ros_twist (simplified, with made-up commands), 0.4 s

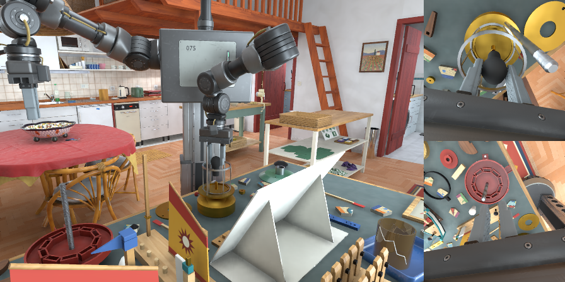R 482 -444 401, 0 0 -100, -97 -23 0, 15. L 269 32 190, 0 -1 -100, -46 -89 1, 36. Base. Camera 1167 -105 490, -96 13 -24, 14 99 0

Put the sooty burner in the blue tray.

right_twist: {linear: {x: 0.000, y: 0.000, z: 0.000}, angular: {x: 0.00, y: 0.00, z: 0.00}}
right_gripper: {position: 0.015}
left_twist: {linear: {x: 0.031, y: 0.007, z: 0.206}, angular: {x: -0.01, y: 0.00, z: 0.01}}
left_gripper: {position: 0.000}
cmd_vel: {linear: {x: 0.000, y: 0.000}, angular: {z: 0.000}}
